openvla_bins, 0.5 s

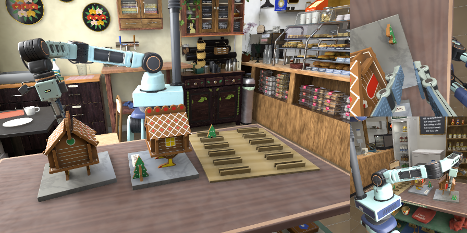R -398 44 832, 19 92 36, -36 -27 89, 22. Base. Camera 427, -4 -95 -31

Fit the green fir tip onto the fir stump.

202 95 177 128 137 130 41 128 128 128
